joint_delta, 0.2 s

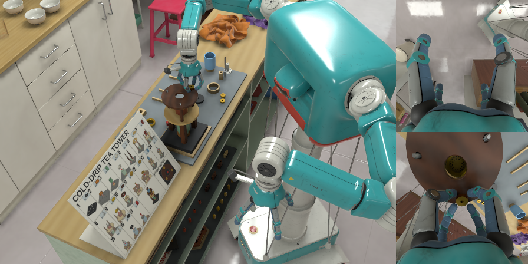R joints 55 70 -57 123 82 -89 -165, 372 -289 1068, 0 0 -100, -66 -75 0, 31, tips 0 -22 123, 22 0 123, 0 23 123, -22 0 123. L joints 58 82 -38 108 98 -105 131, 405 398 1213, 0 0 -100, 0 -100 0, 126, tips 0 73 123, 73 0 123, 0 -73 123, -73 0 123. Torso joints 598. Base. Camera 710 884 2118, -20 -65 -73, -94 34 -5

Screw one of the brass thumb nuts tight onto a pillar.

R500500500500500500501492t500503500i497500500m500497500r503500500 B500500500
